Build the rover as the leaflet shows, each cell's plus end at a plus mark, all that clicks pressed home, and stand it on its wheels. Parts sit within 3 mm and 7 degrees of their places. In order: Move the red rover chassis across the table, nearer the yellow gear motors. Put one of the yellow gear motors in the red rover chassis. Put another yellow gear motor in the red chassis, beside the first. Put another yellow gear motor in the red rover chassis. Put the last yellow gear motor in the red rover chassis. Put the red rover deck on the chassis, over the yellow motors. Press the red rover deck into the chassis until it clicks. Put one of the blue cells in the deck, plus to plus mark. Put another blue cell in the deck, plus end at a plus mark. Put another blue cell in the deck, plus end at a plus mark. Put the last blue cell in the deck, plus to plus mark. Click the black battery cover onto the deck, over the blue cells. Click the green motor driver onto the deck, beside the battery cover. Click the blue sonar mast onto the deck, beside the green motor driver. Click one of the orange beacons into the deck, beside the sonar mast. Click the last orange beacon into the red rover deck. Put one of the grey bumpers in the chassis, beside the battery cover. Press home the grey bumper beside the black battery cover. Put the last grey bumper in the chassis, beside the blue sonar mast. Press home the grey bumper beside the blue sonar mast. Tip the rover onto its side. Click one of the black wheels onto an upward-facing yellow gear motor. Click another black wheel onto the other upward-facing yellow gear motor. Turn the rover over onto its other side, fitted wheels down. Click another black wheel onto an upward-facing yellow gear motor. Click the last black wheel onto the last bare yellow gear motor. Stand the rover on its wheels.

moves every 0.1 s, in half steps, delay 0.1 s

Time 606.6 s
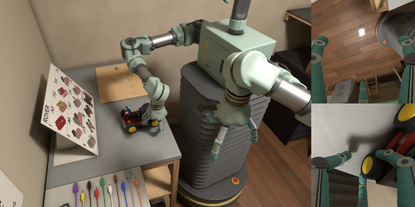C542 R490701434493598516465483592058t500465646i533518647m467518647e464625486 L543630355500600500459500591142t500582647i571459647m429459647e603598332

Ri479495494m520497495
Ri479495493
hold
Rt500495500i482498494m517499495
Rt500486500i490503496m509504497
R501498502t500488500i492504497m507505498
R500498503i494503497m505505498
Ri495503499m504504499
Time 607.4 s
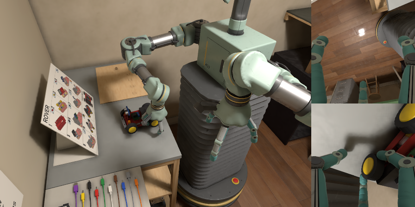C542 R490701434493598516464483592069t500452647i533522645m466522646e464625486 L543630355500600500459500591142t500582647i571459647m429459647e603598332

Ri497502499m503503499
Ri499502500m502502500
Ri500502500m501502500
Ri502502500m500502500
Ri503502501m499502500
Ri505501501m498502500
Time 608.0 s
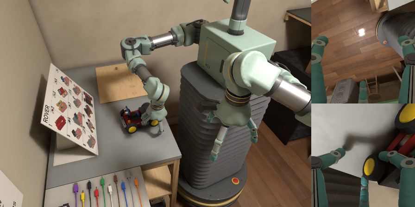C542 R490701434493599516465483592074t500452646i535525645m464526646e464625486 L543630355500600500459500591142t500582647i571459647m429459647e603598332

Ri506499501m497501500
Ri505499501m495499501
Ri504499500m495498501
Ri502500500
R501494502
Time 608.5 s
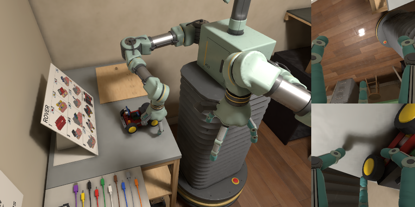C542 R490701434493599516465483592081t500452646i542524646m458525647e464625486 L543630355500600500459500591142t500582647i571459647m429459647e603598332

R504474499
R505448497
R505414497
R501388502t500496500i504502500m496501500e501428504
R494370516t500487500i511506500m489506500e498414521
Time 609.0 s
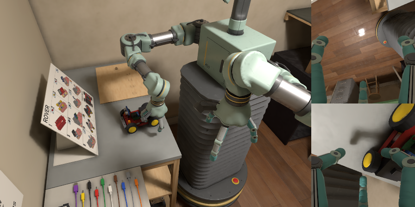C542 R491690434493599516464483592083t500451647i543525646m457525647e464618486 L543630355500600500459500591142t500582647i571459647m429459647e603598332

R484362536t500480500i517510500m483510500e494410543
R474364560t500483500i515508500m485509500
R466372576i509505500
R467390578
R470410568
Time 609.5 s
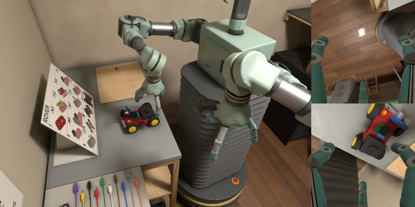C542 R485665444493599515465483592125t500430647i561535647m439535647e463600499 L543630355500600500459500591142t500582647i571459647m429459647e603597332

R481440546
hold
R498486511
hold
hold
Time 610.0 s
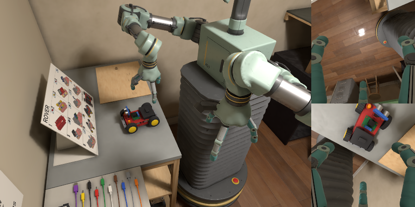C542 R483658449493599516464483592125t500429647i561535647m439535647e463595506 L543630355500600500459500591142t500582647i571459647m429459647e603598332

hold
hold
hold
hold
hold
hold
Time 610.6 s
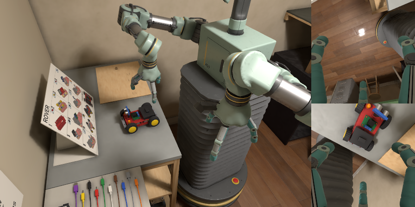C542 R483658449493599516464483592125t500429647i561535647m439535647e463594506 L543630355500600500459500591142t500582647i571459647m429459647e603598332

hold
hold
hold
hold
hold
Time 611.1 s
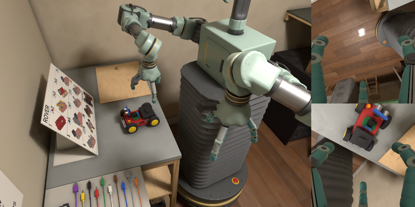C542 R483658449493599516464483592125t500429647i561535647m439535647e463594506 L543630355500600500459500591142t500582647i571459647m429459647e603598332

done
